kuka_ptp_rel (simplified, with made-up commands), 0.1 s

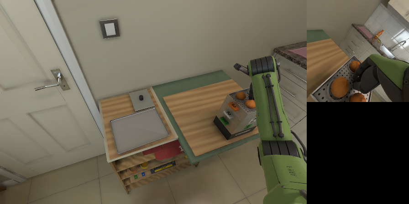R joints 36 38 81 -101 46, 549 -517 251, -8 -3 -100, 40 -92 -1, 6, tips 15 35 124, 24 56 126, 6 56 126, -10 43 57. Torso joints 787. Base. Camera 129 -10 741, 67 -8 -74, -11 -99 0

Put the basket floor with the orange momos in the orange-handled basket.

PTP_REL {A1 -1.13, A2 0.15, A3 0.95, A4 0.82, A5 1.12}
GRIP(0.0)
